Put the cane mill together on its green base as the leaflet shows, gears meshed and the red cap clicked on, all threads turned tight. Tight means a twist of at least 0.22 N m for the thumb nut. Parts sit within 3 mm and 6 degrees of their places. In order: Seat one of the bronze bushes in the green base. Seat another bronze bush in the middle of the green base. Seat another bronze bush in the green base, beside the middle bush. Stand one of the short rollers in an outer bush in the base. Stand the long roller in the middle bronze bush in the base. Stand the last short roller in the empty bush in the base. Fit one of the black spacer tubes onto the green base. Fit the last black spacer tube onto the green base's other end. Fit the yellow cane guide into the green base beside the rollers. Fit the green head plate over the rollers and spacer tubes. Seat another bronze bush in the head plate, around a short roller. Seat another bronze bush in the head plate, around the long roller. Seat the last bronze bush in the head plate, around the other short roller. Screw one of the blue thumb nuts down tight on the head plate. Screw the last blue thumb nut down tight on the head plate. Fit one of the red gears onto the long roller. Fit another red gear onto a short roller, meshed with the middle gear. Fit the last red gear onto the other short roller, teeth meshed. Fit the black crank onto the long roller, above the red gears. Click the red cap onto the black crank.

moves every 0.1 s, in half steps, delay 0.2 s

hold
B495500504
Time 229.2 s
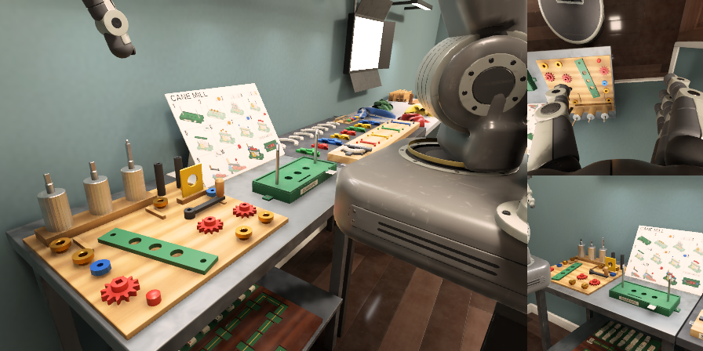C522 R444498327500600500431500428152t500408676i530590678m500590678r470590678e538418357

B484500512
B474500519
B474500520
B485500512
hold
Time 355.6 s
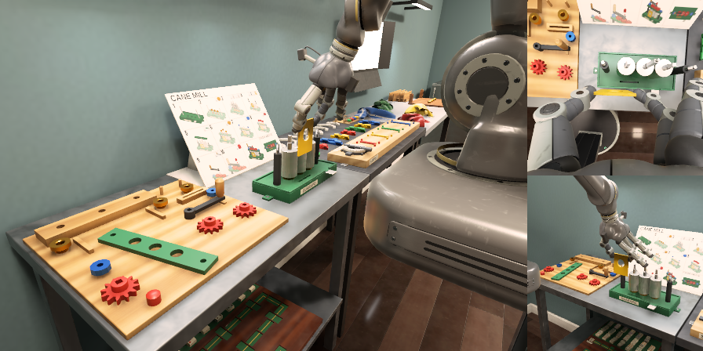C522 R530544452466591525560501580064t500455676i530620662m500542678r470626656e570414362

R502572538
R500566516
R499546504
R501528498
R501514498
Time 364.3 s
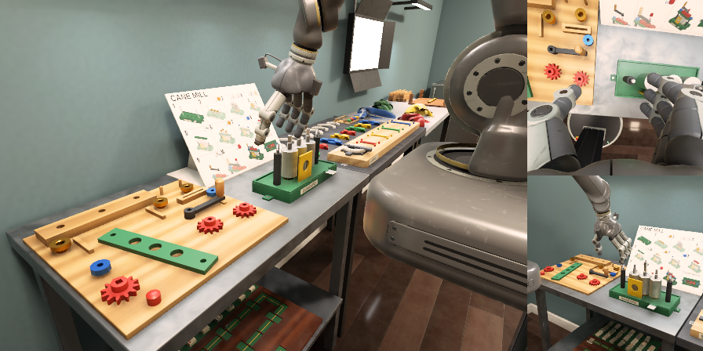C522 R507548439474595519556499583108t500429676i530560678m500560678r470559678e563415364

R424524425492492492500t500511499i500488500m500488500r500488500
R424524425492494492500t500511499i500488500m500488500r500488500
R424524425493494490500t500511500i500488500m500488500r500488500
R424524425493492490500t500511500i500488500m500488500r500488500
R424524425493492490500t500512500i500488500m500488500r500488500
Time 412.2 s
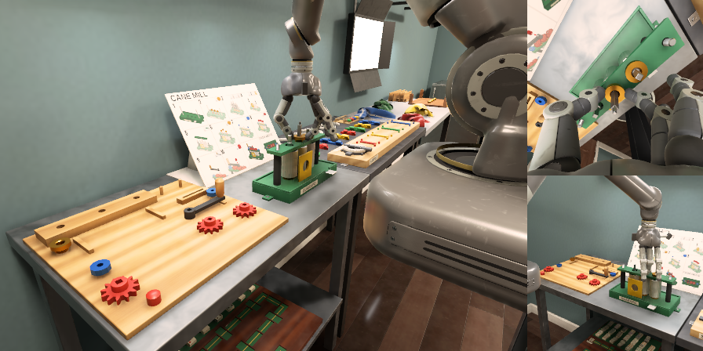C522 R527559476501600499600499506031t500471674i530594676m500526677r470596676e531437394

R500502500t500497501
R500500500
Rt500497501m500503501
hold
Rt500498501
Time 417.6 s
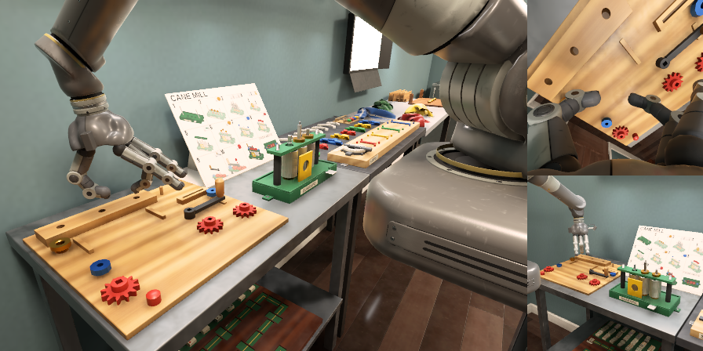C522 R424572397512599507598487512043t500465659i530624657m500531660r470625656e492461346

R426532444t500501499i500503498m500506503r500502498
R440534456m500505502
R461532470499498502500r500502498
R483528487
R496518499
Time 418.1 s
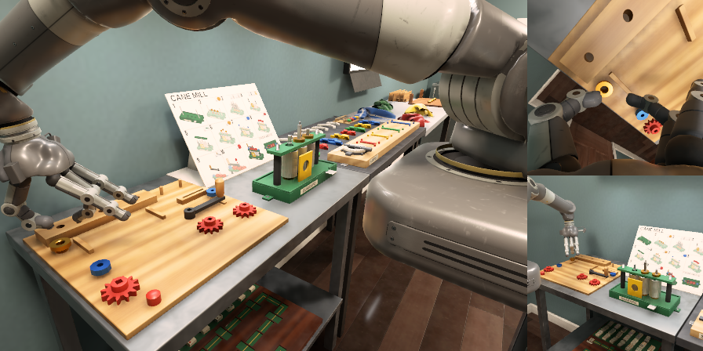C522 R403580380514599508598485513039t500467658i530624658m500529660r470623658e483483344

Rm500501500
R501500502
hold
hold
R501508502
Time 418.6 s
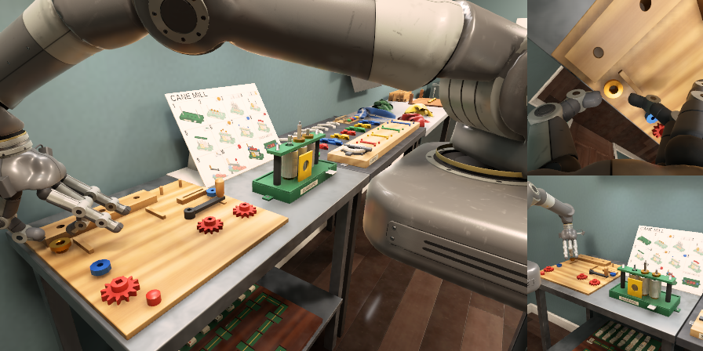C522 R401585379513599508598486513041t500467658i530625657m500531660r470625657e481487345

R501516504
R501524504
R501528502
R501526502
R499518502
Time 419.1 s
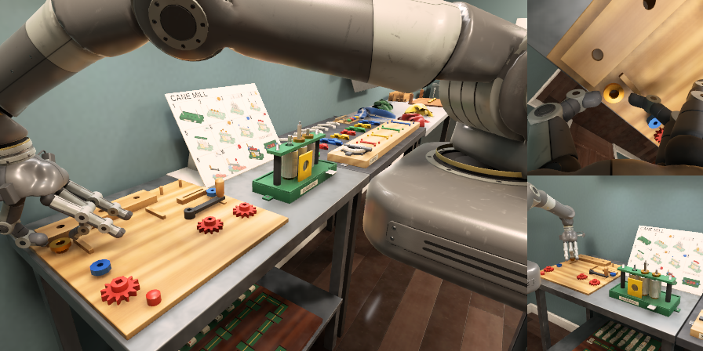C522 R401589379513599508598486513042t500467658i530625657m500532660r470625657e481488345

R500510500
hold
hold
Rt500506500m500495500
hold
hold
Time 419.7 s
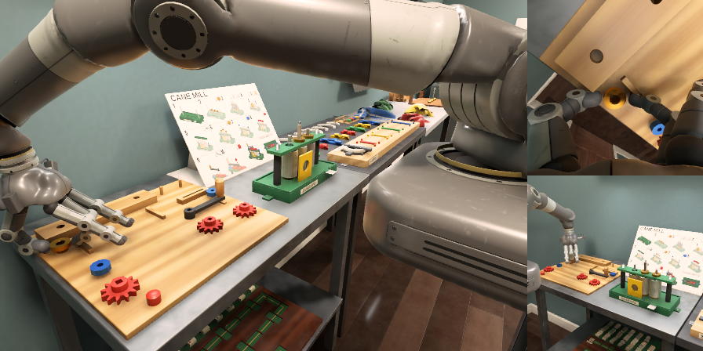C522 R401592379513599508598486513041t500467658i530625657m500531660r470625657e480491345

Rt500503500m500495500
Rt500500499m500497499
Rt500503498i500497503m500491497r500494505
Rt500507496i500493506m500486494r500493506
Rt500508496i500491508m500486493r500492506
R500494500t500510496i500492506m500485494r500492506
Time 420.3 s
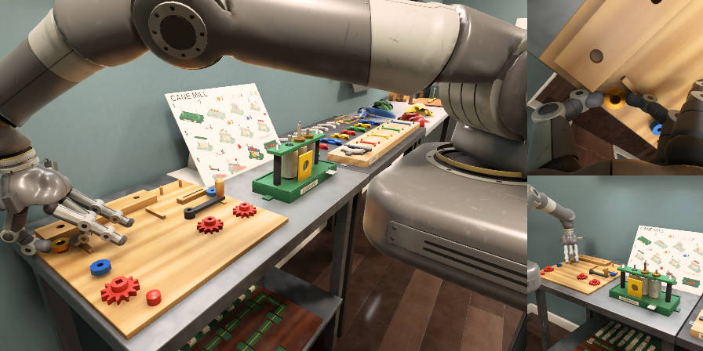C522 R401592379513599508598486513032t500471658i530624657m500526660r470624658e480491345

R500482500i500492506r500492506
R501464502i500493505r500492505
R505444504m500486494r500492505
R519426514500502500500r500492505
R540418528500504500500i500501499r500492505
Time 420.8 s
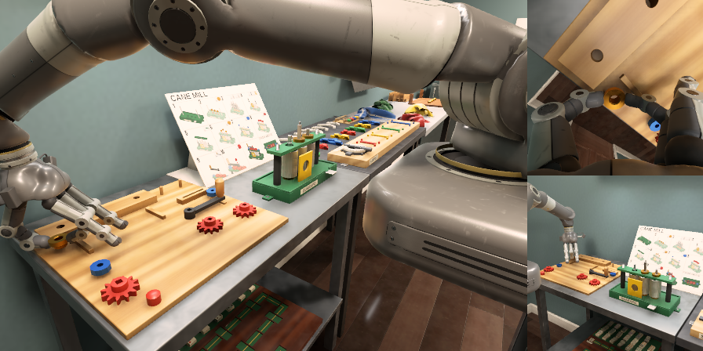C522 R401588380513599508598486513029t500472658i530608670m500524659r470611667e481488345

R559424541501506498500r500492505
R571438551501508498500r500492504
R579452559501510498500
R584462563501510498500
R586470564501510498500r500498501
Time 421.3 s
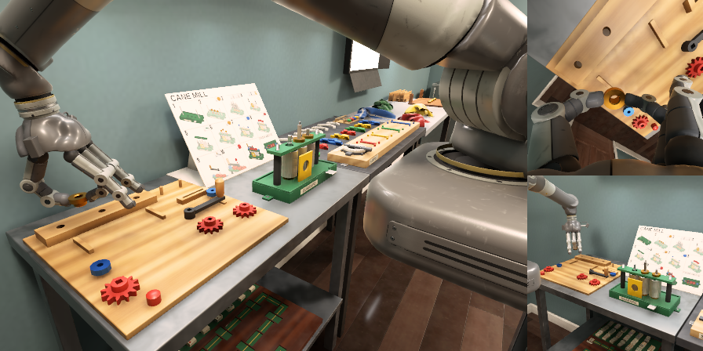C522 R413569388513599508599486509029t500472658i530603673m500524659r470599675e488468344

R588474564501510498500
R588476564501510498500
R586476564501510498500
R586478564501510498500
R586478564501510498500
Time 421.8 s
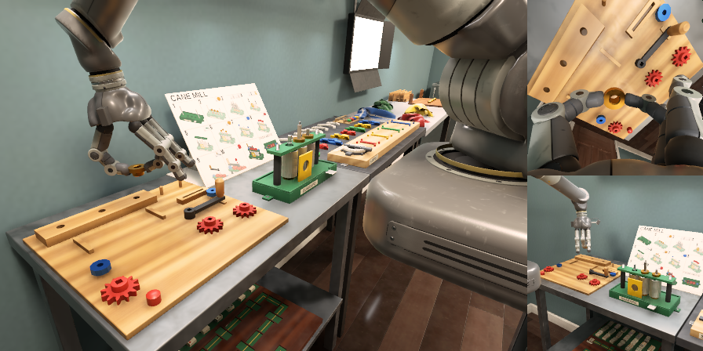C522 R437560406514599507599486500029t500472658i530603674m500524659r470595676e499451347

R588476564500510500500
R588476564500510500500
R588476564501510498500
R585478561501510498500
R587478562501510498500
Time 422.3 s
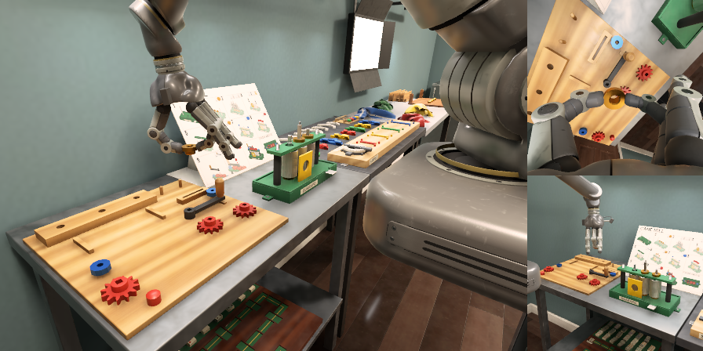C522 R461554423514599505599487490029t500472658i530603674m500524659r470595676e509440353

R588476564501510498500
R588476564500510500500
R586478564500510500500
R586480564501510498500
R586482564501510498500
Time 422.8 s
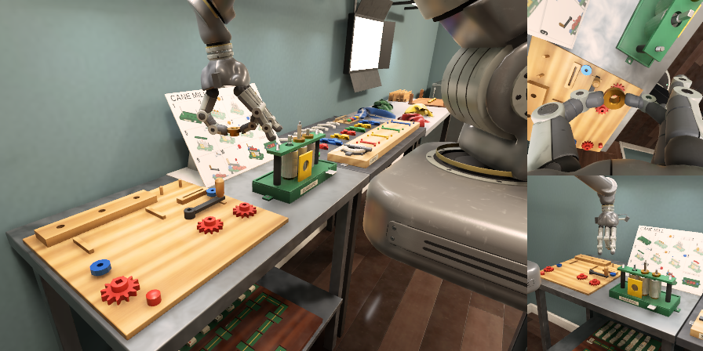C522 R485548441514599504597487481029t500472658i530603674m500524659r470595676e517434361

R588486564501510498500
R588492564501508498500
R577506557500506500500
R562522544
R540530528
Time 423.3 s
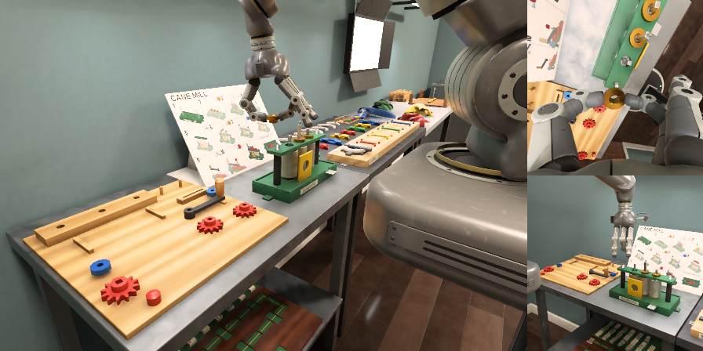C522 R510544458516599503595486472029t500472658i530603674m500524659r470595676e522432371

R517530513
R502520501
R501510498
R500506500
hold
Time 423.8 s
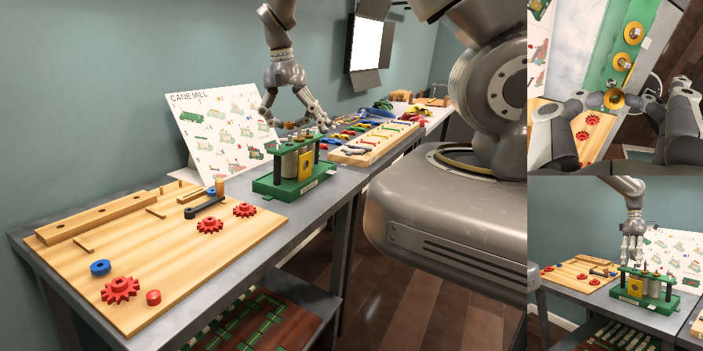C522 R519551465515599502595486471029t500472658i530603674m500524659r470595676e522435378

R500502500
hold
R500500500
hold
hold
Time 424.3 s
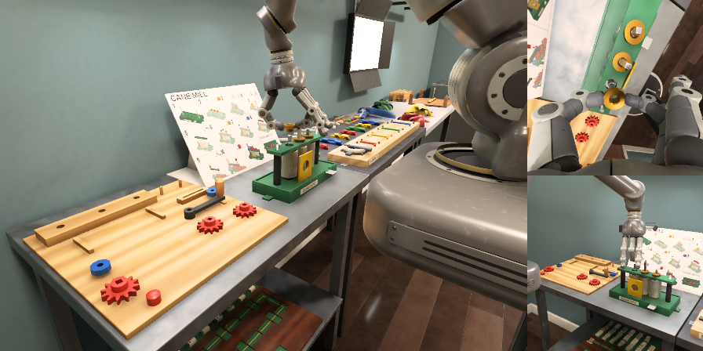C522 R519552465515599503595486471029t500472658i530603674m500524659r470595676e522435378

hold
R502506501
R501514502
R501514502
R502512501
R501512498
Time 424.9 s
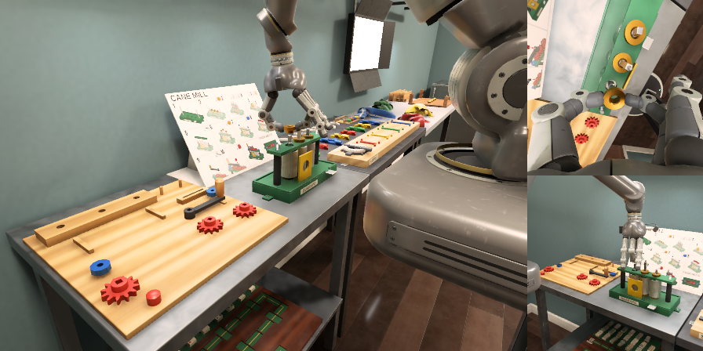C522 R519554465515599503595486471029t500472658i530603674m500524659r470595676e521436379

R500516500
R500520500501500504500
R500522500504500509500
R502518501
R502514499
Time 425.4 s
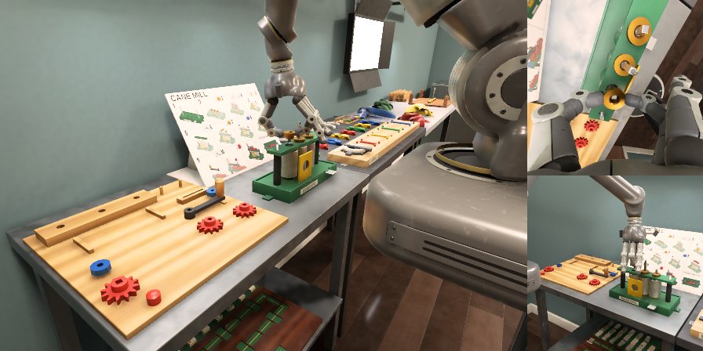C522 R519558466514599503595487471029t500472658i530603674m500524659r470595676e520438380

R499514498
R500514500
R500512500
R500510500
hold
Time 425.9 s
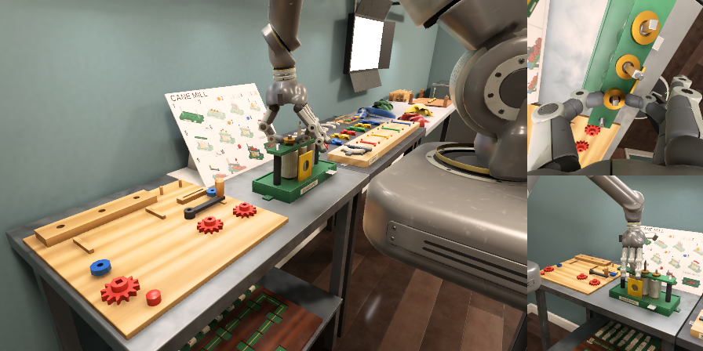C522 R520563466512599504595490471029t500472658i530603674m500524659r470595676e520438382

R502508499
hold
hold
hold
Rt500504499i500503498m500492498
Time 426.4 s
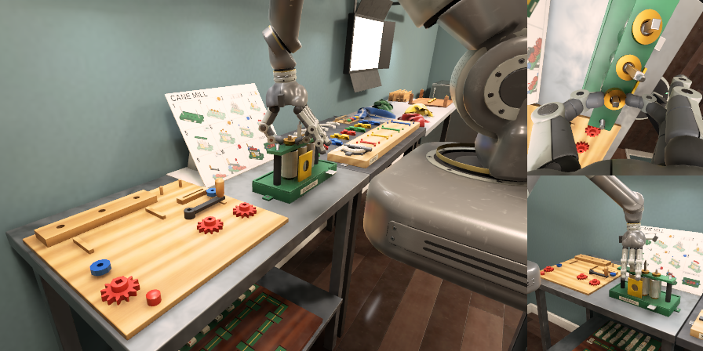C522 R519563466511599505595491471029t500473656i530603674m500525659r470595676e520438382

Rt500499500i500501500m500499500
Rt500498500m500501500
Rt500497500m500502500
hold
R500506500m500502500r500502499
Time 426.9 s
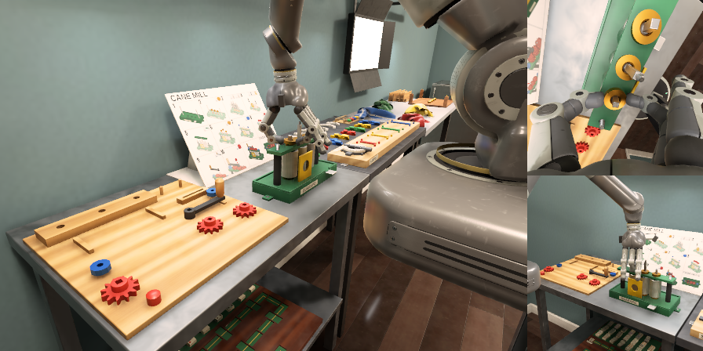C522 R520563466511599504595491471031t500472656i530602674m500526660r470595676e520438382

R500500500t500497502i500501499r500504498
R500488500t500496503
R500478500i500500501
R500474500t500499501i500504498r500507496
R500482500i500513491r500515491
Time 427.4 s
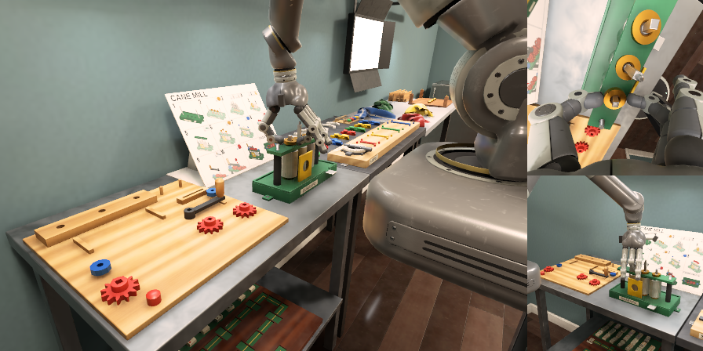C522 R520563466511599504595491471036t500469656i530603673m500529660r470598675e520438382

R500492500i500509493r500519488
Rt500500501i500514490r500517488
Rr500512491
Ri500509493r500507494
R500496500t500505500i500508493m500496500r500505496
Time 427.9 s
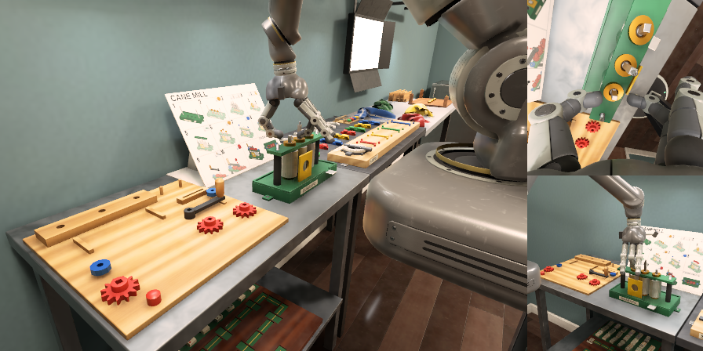C522 R519559465511599504595490471037t500468657i530612667m500529660r470617663e521436380

R500490500
R500478500t500505500m500496501
R500464500t500504500m500497501
R500456500t500499500m500499500r500499501
R500454500t500502498i500500499m500494497r500496503
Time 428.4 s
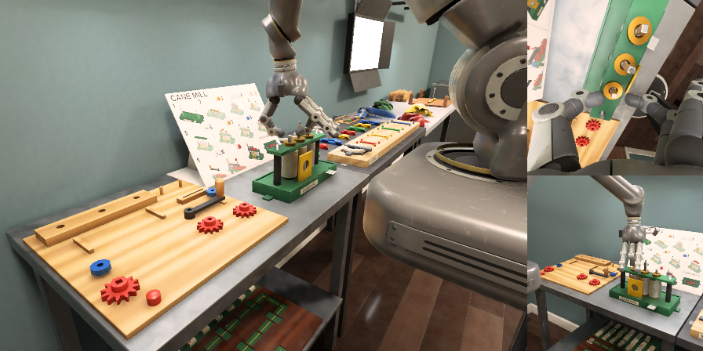C522 R520556466511599504595490471030t500472658i530622659m500525660r470625657e522436379

R500460500t500499499i500502498m500498499r500499500
R500474500t500503499i500500499m500493498r500497503
R500488500t500501501i500505496m500502502r500503498
R500496500i500503497
Ri500503497
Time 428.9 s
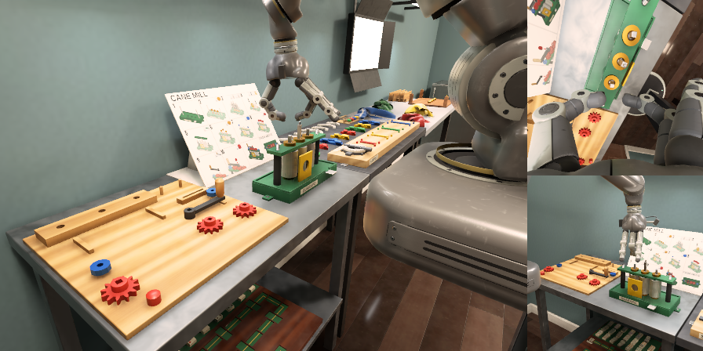C522 R520545465511599504595490471024t500474657i530620661m500521659r470623658e526432376

Ri500505496
Ri500503497
Rt500498503m500503502
Rt500487512i500504496m500517512
Rt500460521i500505496m500541520
Rt500443517i500508493m500552516
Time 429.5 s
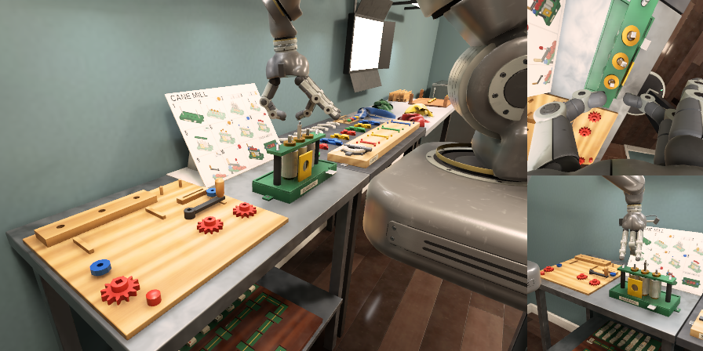C522 R520545465511599504595490471026t500474658i530619662m500523661r470625657e526432376

Rt500449507i500505496m500545506
Ri500503497
Rt500484496i500501499m500515497
hold
Rt500495498
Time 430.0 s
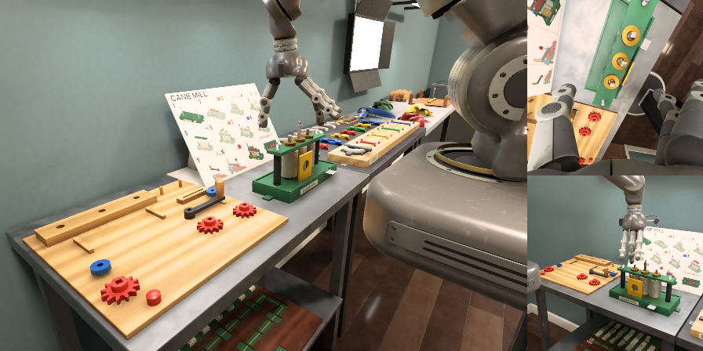C522 R520545465511599504595490471145t500414679i530624658m500583680r470625657e526432376

R497500497t500507499m500492499
R491500489t500512500m500489500
R477500473500498500500m500489499
R462502456500496500500t500509499m500489500
R448504440500488500500t500507499m500489500
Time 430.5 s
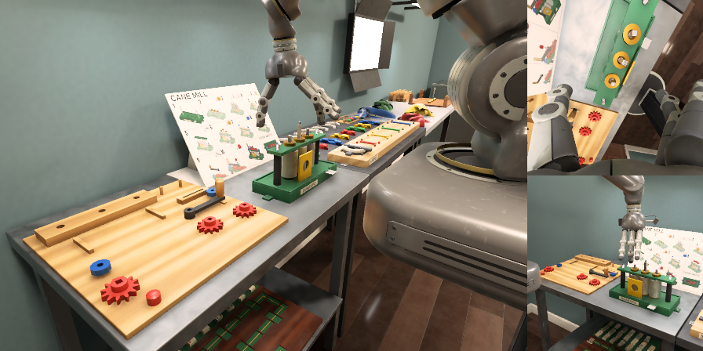C522 R519545465511599504595490471149t500412677i530625657m500584679r470625657e526431375

R435504428499480502500t500507499m500488500
R429504420498474501500t500507500m500488500
R430504418498468501500t500507500m500488500
R428506417497464503500t500508500m500488500
R428504417497464503500t500508500m500488500
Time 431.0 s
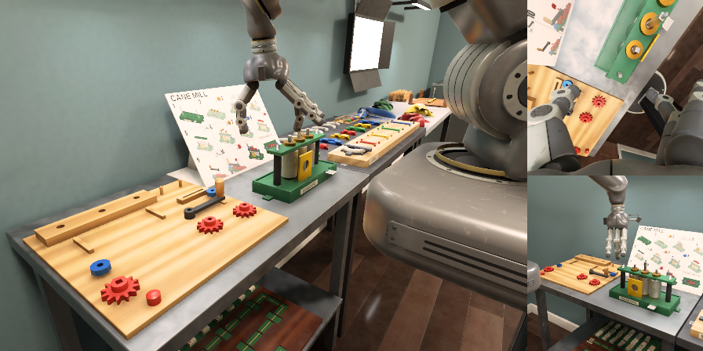C522 R503546447510599505598491485115t500426676i530625657m500565678r470625657e527428364

R427504419497464503500t500509500m500488500
R428504417497464503500t500509500m500488500
R430506418498464501500t500510500m500488500
R430506418498464501500t500510500m500488500
R427504419497466503500t500510500m500489500
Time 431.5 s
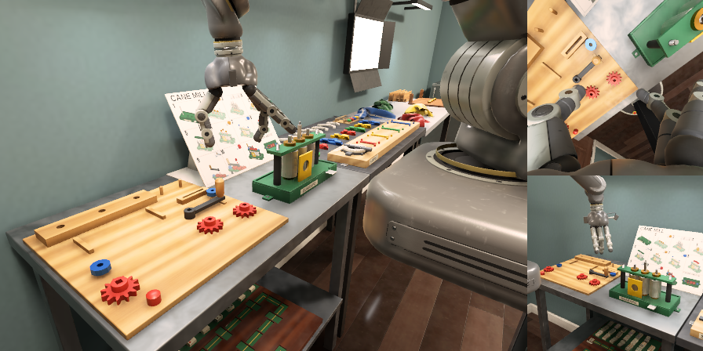C522 R483547425506600506598493520086t500437676i530625657m500547678r470625657e530425355

R427504419495466503500t500509500m500495500
R428504417496464501500t500511500m500496500
R428506417498464501500t500511500
R428506417497464503500t500512500
R429506420495464503500t500512500
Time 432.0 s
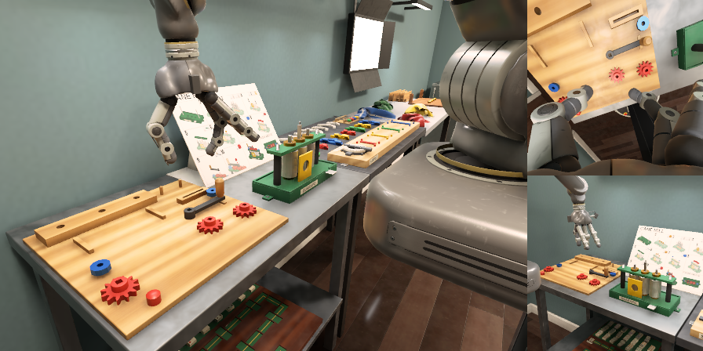C522 R463549402503600505585495552060t500450676i530625657m500534678r470625657e527426349

R429510420496464501500t500503499i500498501m500493499r500499500
R429518420496466501500t500503500i500499500m500499500r500500499
R432532423496466501500t500504499m500496499r500500499
R436548430496464501500t500504500i500502499m500503500
R446566441498468501500r500503497
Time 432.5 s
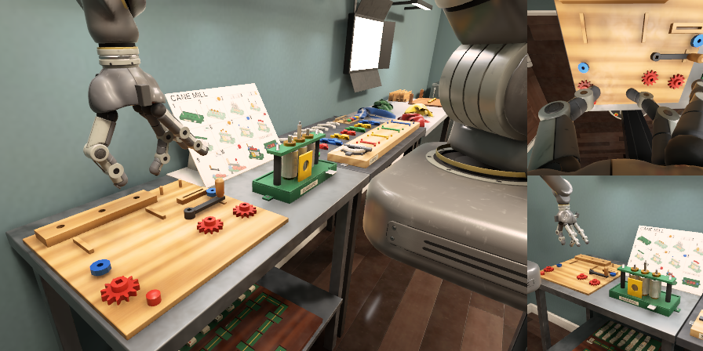C522 R442552379501600503563497578044t500462676i530623658m500529678r470621660e519431344

R457582453498474501500r500503497
R472588467498480501500r500506495
R485582486497490503500
R495564496499496504500r500508493
R501542502r500503497
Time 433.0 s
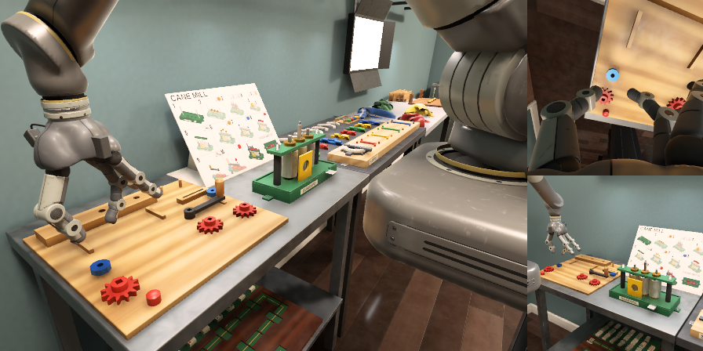C522 R429570363501600500538499592043t500466676i530625657m500532678r470618663e505444341

R501520502
R501508502
hold
hold
hold
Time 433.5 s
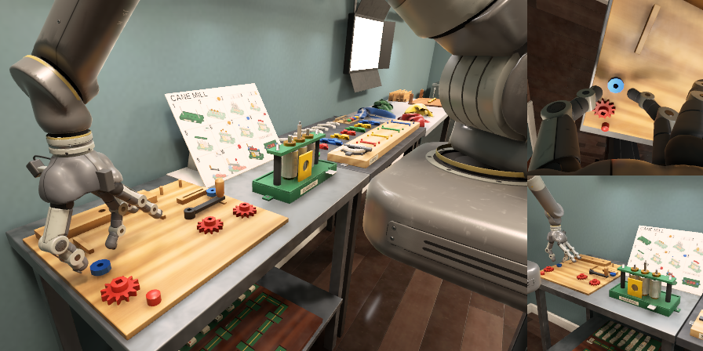C522 R428581363500600500537500593043t500466676i530625657m500532678r470624657e501448342

hold
hold
R502498501
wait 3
R500508500
R499516502
